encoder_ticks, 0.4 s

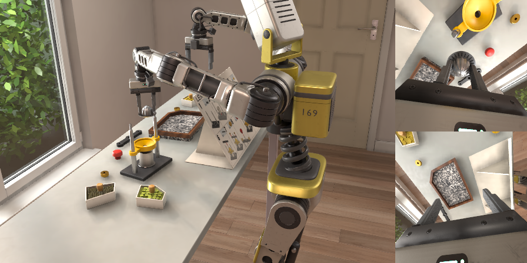R joints 122 59 -108 85 -74 101 -55, 460 -360 1162, 0 1 -100, -99 16 0, 97. L joints 105 -7 -111 43 -63 86 -14, 547 -29 1068, 0 0 -100, 87 49 0, 41. Torso joints 468. Base. Camera -210 1304 1633, 35 -85 -40, -93 -37 -3
3441,2714,821,3019,1205,3199,1421,97,3241,1968,782,2540,1329,3023,1890,41,468,0,0,2048

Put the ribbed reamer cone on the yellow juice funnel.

3440,2715,821,3020,1205,3198,1421,97,3337,2126,781,2715,1355,3043,1899,31,469,0,0,2048
